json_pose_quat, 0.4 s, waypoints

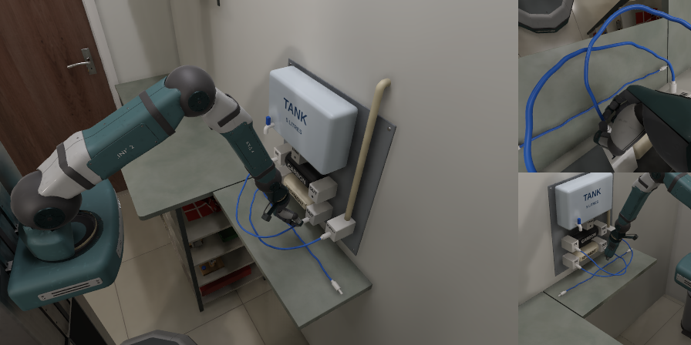R 642 55 948, 61 -47 -63, -12 74 -66, 0, tips 18 37 106, 19 57 108, 7 44 74. Camera 287 -561 1775, 26 71 -65, 94 -34 0
{"arm": {"position": [0.642, 0.055, 0.948], "rotation": [0.283, -0.167, 0.889, -0.320], "gripper": 0.000, "thumb": [0.018, 0.037, 0.106], "index": [0.019, 0.057, 0.108], "middle": [0.007, 0.044, 0.074]}}

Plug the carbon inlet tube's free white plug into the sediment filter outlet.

{"arm": {"thumb": [0.018, 0.034, 0.106], "index": [0.020, 0.049, 0.107]}}
